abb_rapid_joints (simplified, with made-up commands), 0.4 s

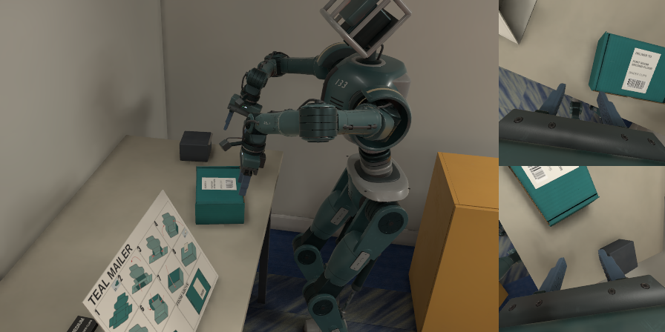R joints 69 51 -72 128 61 -94 -3, 418 -182 182, 34 -1 -94, 91 -27 33, 60. L joints 115 43 -125 122 85 -62 75, 418 172 170, 20 -1 -98, -3 -100 1, 60. Torso joints 428. Base. Camera 528 1494 986, -9 -87 -49, -100 8 3
T_ROB_R: MoveAbsJ [68.8,51.4,-71.7,128.0,61.4,-93.8,-2.6], v10, fine, tool0;
T_ROB_R: g_MoveTo 60.4;
T_ROB_L: MoveAbsJ [115.2,43.1,-125.5,121.7,85.0,-61.9,75.2], v10, fine, tool0;
T_ROB_L: g_MoveTo 59.8;
Set_torso [427.9];
Set_base [0.0,0.0,0.0];

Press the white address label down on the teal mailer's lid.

T_ROB_R: MoveAbsJ [68.7,51.5,-71.8,127.9,61.3,-93.7,-2.7], v10, fine, tool0;
T_ROB_L: MoveAbsJ [117.0,50.6,-125.4,122.1,87.8,-64.9,67.1], v100, fine, tool0;
Set_base [0.0,-0.1,0.0];
